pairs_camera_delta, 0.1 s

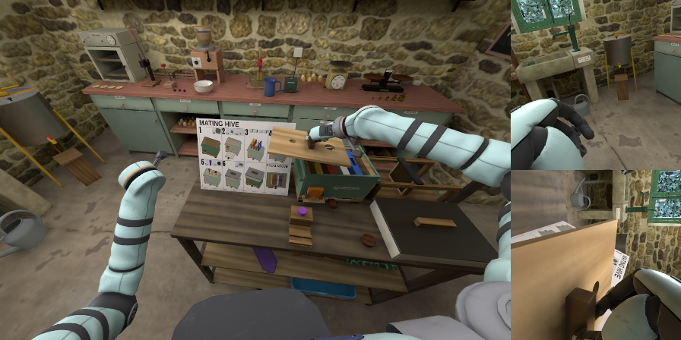R 205 -110 628, 3 4 100, -100 -6 3, 6, tips 16 26 104, 13 52 105, 5 37 53. L -355 33 577, -1 18 98, 99 10 -1, 23, tips 14 -14 91, 14 -64 91, 5 -36 62. Base. Head -6 45. Camera 1566, 0 -71 -71

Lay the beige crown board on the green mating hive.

R: position x=+43 y=-29 z=-12 rotation rx=-0.4 ry=-0.3 rz=-0.2 grip=-6 thumb thumb_x=+2 thumb_y=+24 thumb_z=-10 index index_x=+4 index_y=-25 index_z=-12 middle middle_x=+0 middle_y=+0 middle_z=+0 | L: position x=+0 y=+0 z=+0 grip=+1 thumb thumb_x=+0 thumb_y=+0 thumb_z=+0 index index_x=-1 index_y=-1 index_z=+1 middle middle_x=+0 middle_y=+0 middle_z=+0 | base forward=+0 left=+0 turn_left=+0.0
